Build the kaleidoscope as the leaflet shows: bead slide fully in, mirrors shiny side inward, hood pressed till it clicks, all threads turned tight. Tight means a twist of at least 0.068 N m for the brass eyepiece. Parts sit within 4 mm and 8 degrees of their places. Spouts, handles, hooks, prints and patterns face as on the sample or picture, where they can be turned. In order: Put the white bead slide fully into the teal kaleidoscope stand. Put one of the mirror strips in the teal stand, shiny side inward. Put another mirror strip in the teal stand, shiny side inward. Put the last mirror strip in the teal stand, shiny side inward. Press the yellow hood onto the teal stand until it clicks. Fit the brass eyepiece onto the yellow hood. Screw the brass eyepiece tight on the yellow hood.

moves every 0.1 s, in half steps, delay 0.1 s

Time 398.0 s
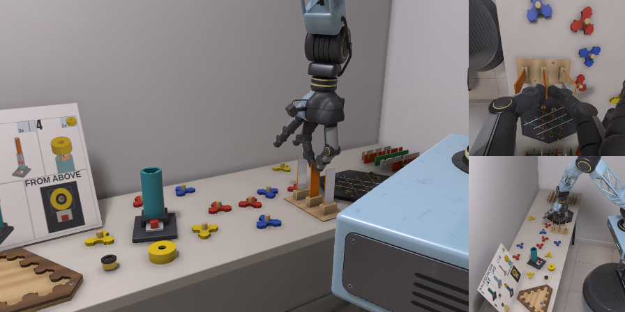C517 R551573480497600506453493588000t500487676i530624658m500509678r470620661e528412410

Ri500492506r500493505
R500492500t500508497i500492506r500495504e495498492
R500480500i500492506r500496503e496492484
R498468500i500492505r500499501e500486476
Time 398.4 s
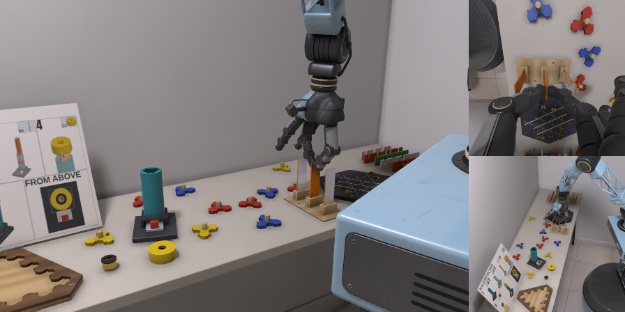C517 R551572481497600506453493588000t500488675i530615665m500509678r470610669e527412409

R500460500i500492505e503482472
R500460500i500492505r500499500e503482472
R500468500i500492504e502486480
R500482500r500498501e501492488
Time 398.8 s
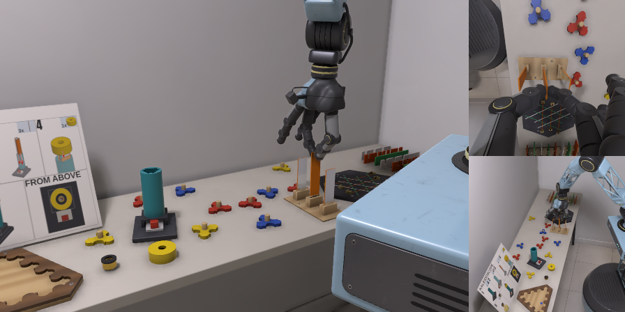C517 R551564480496600507453492588000t500488675i530604672m500509678r470607670e528408403

Ri500496502r500494503e499498494
Ri500495502
R500500500r500494503
Rr500494503
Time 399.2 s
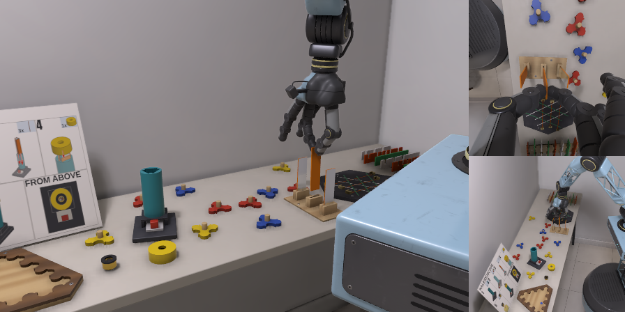C517 R551563480497600507453493588000t500488675i530598675m500509678r470603673e528408402

R487496495502496500500
R465490488504488500500
R435480476506482497500r500497501
R413472471508478495500
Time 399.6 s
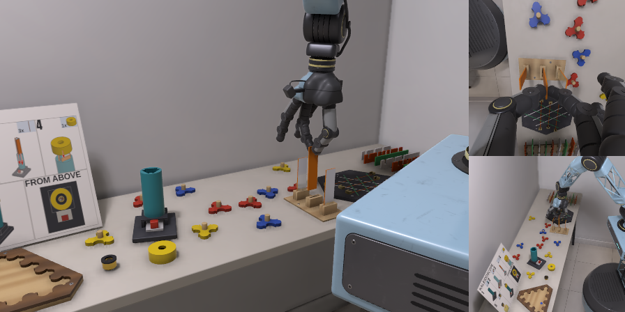C517 R546561479496600508448491585000t500488675i530595676m500509678r470597675e527405397

R402468466510476495500e474480424
R400468466510474495500e476484424
R400466466508474495500e480486426
R400464466508476495500e481490428
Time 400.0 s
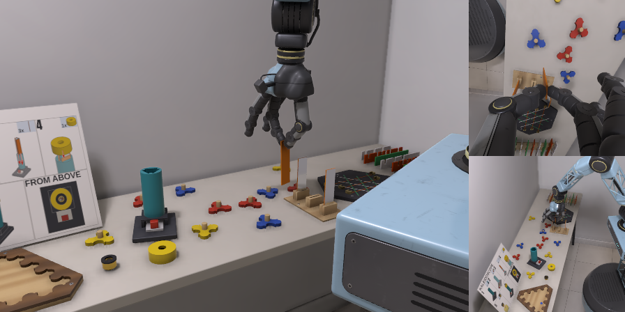C517 R525554472498599514433488574000t500488675i530595676m500509678r470595676e523402381

R400464466508478495500e481492430
R400466468508478495500e481496434
R400466470506480495500e480502438
R398466468506480495500e478504440
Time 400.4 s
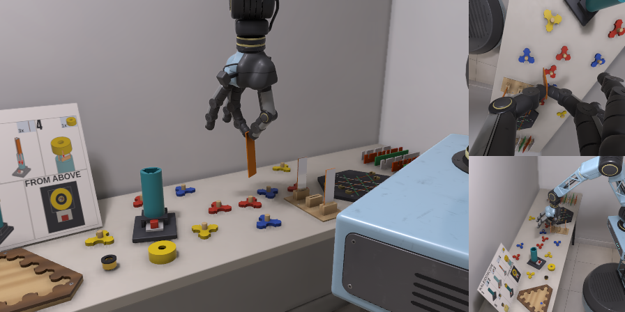C517 R507548466499598519423487563000t500488675i530595676m500509678r470595676e520400369

R398468466506482495500
R398470466506482495500
R398472468506482495500
R396476470505482493500
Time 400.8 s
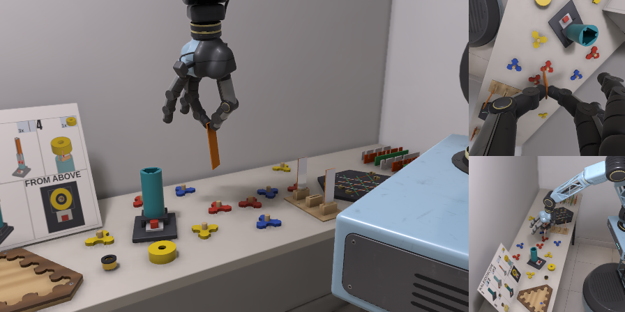C517 R482540458500597523414488549000t500488675i530595676m500509678r470595676e514402355

R398480468505482493500e463524455
R398484468506482495500e462526458
R413492473506484495500
R438500482504486496500
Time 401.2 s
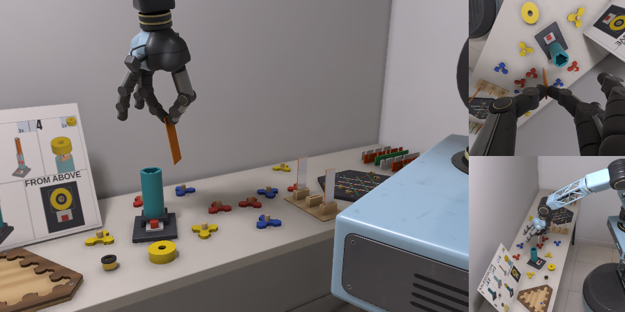C517 R461536451501596527408490537000t500488675i530595676m500509678r470595676e506408346

R465506489502490498500
R485502495
hold
hold
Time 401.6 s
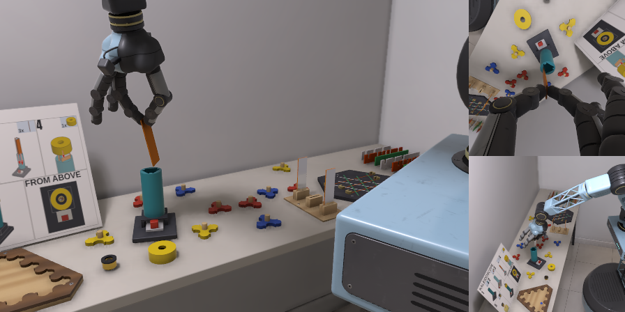C517 R454536449501596529406492532000t500488675i530595676m500509678r470595676e504409345

R502500502
hold
hold
R500506500502500502500
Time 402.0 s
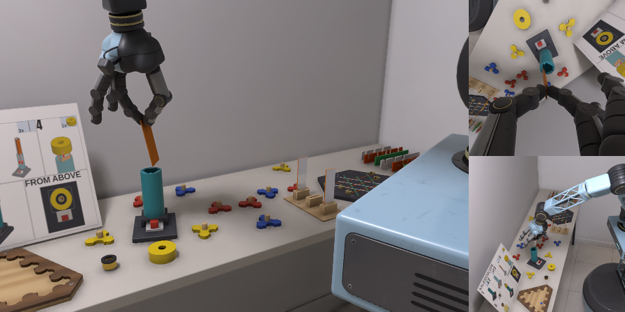C517 R454536450501596529406492532000t500488675i530595676m500509678r470595676e504409345

R498514500504500502500
R498516498
R500514500
R502510502
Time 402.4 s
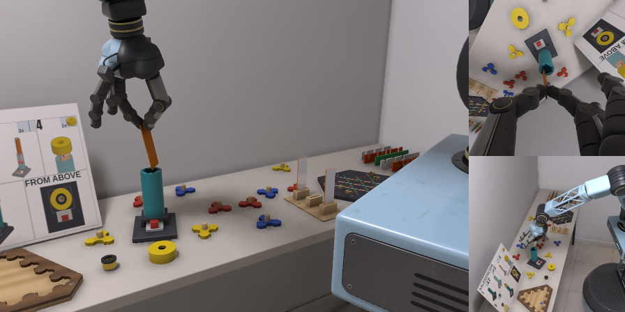C517 R453539449501595530406490532000t500488675i530595676m500509678r470595676e503410345

R502508500
R502506496
R505502493
R503500494
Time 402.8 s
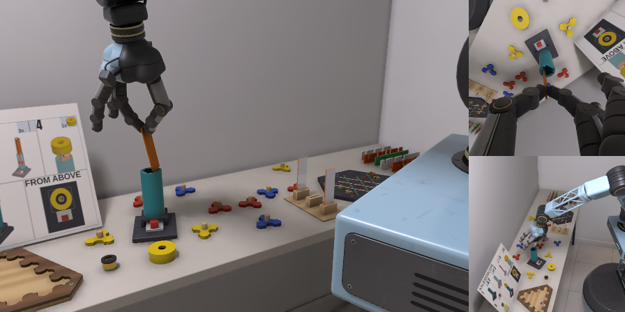C517 R454541449500595530406490532000t500488675i530595676m500509678r470595676e502410345

R502500496498500500500
R503500506490500503500
R506500516482500506500
R511502525479500508500
